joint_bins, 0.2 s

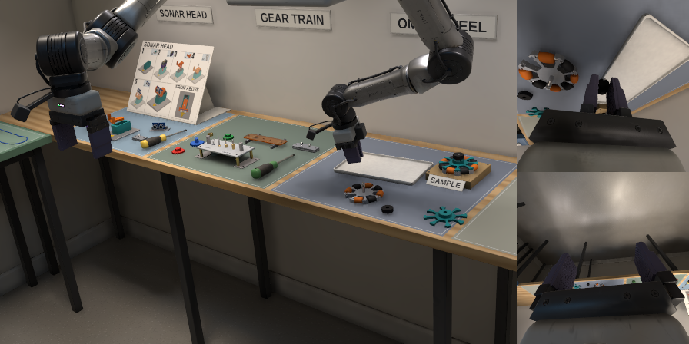R joints 59 6 -52 63 47 -101 41, 630 -55 1204, 0 0 -100, 0 -100 0, 94. L joints -32 18 -73 96 -18 -80 5, -148 47 896, -18 12 -98, -95 -28 14, 17. Torso joints 731. Base. Camera 1293 938 1600, -69 -60 -39, -61 78 -11

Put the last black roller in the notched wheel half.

128 128 128 128 128 128 128 255 139 131 125 133 143 119 101 35 128 128 128 128
